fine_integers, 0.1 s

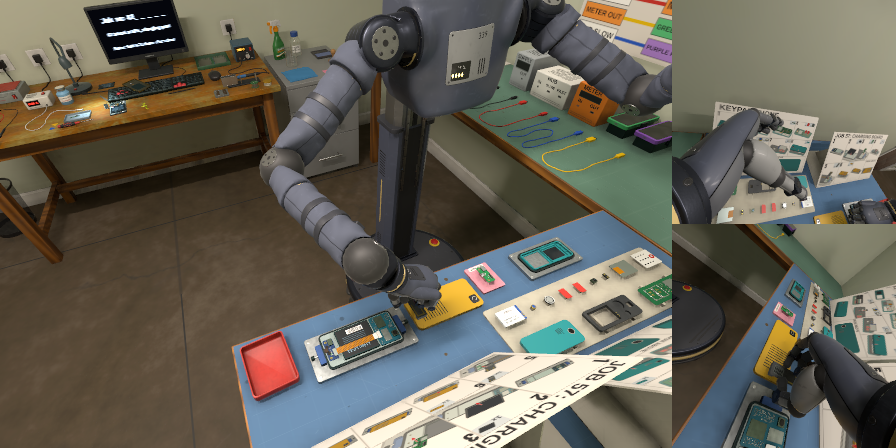R 461 -338 54, 0 3 -100, 9 100 3, 7, tips 18 31 106, 18 62 108, 6 43 67, -10 41 60, -21 40 55. L 607 80 398, 5 -83 -55, -99 -10 5, 96, tips 15 12 123, 21 -106 124, 4 -106 125, -13 -107 122, -28 -104 102. Base. Camera 792 -621 680, -68 26 -69, 41 91 -5
46141,-33781,5401,1489,31364,463,690,1780,3076,10646,1801,6186,10802,626,4347,6722,-966,4090,6025,-2132,4002,5466,60730,7967,39785,17257,-15227,8706,9600,1505,1197,12309,2111,-10566,12424,398,-10619,12530,-1256,-10691,12154,-2815,-10437,10222,0,0,0

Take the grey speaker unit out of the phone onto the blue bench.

46172,-28662,5366,1494,31345,537,0,1774,3228,10487,1849,5806,10602,624,4348,6713,-974,4099,6010,-2100,4005,5457,60730,7966,39794,17256,-15228,8712,9600,1504,1196,12310,2112,-10563,12425,398,-10616,12531,-1257,-10691,12153,-2816,-10436,10223,-8,-1,0
